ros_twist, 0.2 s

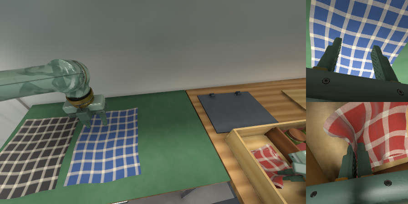R 205 -462 38, 18 -2 -98, 98 -4 18, 4. L 471 149 111, 0 1 -100, -1 -100 -1, 51. Base. Head -10 46. Camera 180 -14 492, 68 -12 -72, -17 -98 0

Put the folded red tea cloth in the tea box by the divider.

right_twist: {linear: {x: 0.000, y: 0.000, z: 0.000}, angular: {x: 0.00, y: 0.00, z: 0.00}}
right_gripper: {position: 0.031}
left_twist: {linear: {x: 0.000, y: 0.000, z: 0.000}, angular: {x: 0.00, y: 0.00, z: 0.00}}
left_gripper: {position: 0.051}
cmd_vel: {linear: {x: 0.000, y: 0.000}, angular: {z: 0.00}}
head: {pan: 0.00, tilt: 0.00}
